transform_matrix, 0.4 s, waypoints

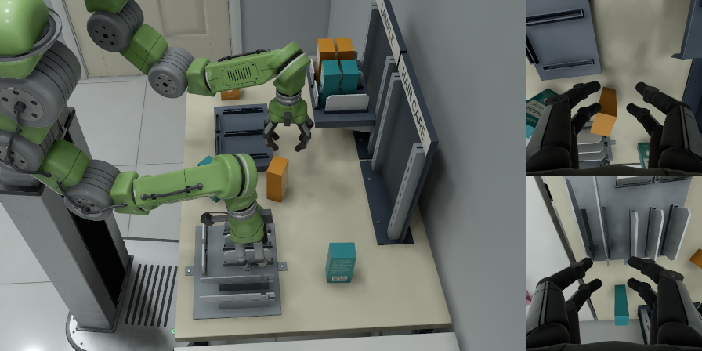R 433 -229 141, 15 -1 -99, -6 100 -1, 50, tips 18 -38 147, 18 28 147, -18 28 147, -18 -28 147. L 487 103 131, 0 0 -100, 100 1 0, 50, tips 18 38 147, 18 -28 147, -18 -28 147, -18 28 147. Base. Camera 501 -847 1158, -5 63 -78, 100 7 -1
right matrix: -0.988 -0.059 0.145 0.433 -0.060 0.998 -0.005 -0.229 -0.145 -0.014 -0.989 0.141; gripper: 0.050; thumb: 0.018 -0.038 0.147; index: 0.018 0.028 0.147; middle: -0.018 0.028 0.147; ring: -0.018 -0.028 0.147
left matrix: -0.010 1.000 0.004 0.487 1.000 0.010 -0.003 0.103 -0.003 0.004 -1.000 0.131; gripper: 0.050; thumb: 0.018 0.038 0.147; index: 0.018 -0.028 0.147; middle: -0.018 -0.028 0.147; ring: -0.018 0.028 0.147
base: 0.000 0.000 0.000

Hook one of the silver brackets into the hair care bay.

right matrix: -0.950 -0.119 0.289 0.405 -0.123 0.992 0.002 -0.293 -0.287 -0.034 -0.957 0.098; gripper: 0.024; thumb: 0.018 -0.019 0.146; index: 0.018 0.019 0.147; middle: -0.018 0.019 0.147; ring: -0.018 -0.019 0.147
left matrix: -0.567 0.824 0.000 0.452 0.824 0.567 -0.003 0.137 -0.002 -0.002 -1.000 0.111; gripper: 0.021; thumb: 0.018 0.022 0.145; index: 0.018 -0.010 0.143; middle: -0.018 -0.010 0.143; ring: -0.018 0.010 0.143
